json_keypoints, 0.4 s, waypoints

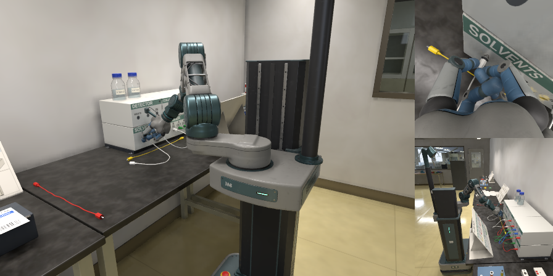R -88 -624 869, 15 -66 -73, -96 7 -26, 0, tips 0 -26 160, 4 0 151, 0 -13 138, 23 0 98. Base. Camera 811 331 1250, -80 -53 -29, -55 84 -2
{"arm": {"points": [-106.1, -543.9, 956.5, -78.5, -624.3, 871.2, -97.8, -622.9, 866.0], "thumb": [0.0, -25.7, 160.3], "index": [3.6, 0.0, 151.2], "middle": [0.0, -12.8, 138.2], "ring": [23.3, 0.0, 97.9]}, "base": [0.0, 0.0, 0.000]}

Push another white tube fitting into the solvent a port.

{"arm": {"points": [-107.4, -552.8, 955.9, -80.3, -634.1, 871.2, -100.0, -632.7, 866.0], "thumb": [0.0, 3.7, 145.0], "index": [-10.4, 0.0, 140.8], "middle": [0.0, -5.7, 144.5], "ring": [23.3, 0.0, 97.8]}}
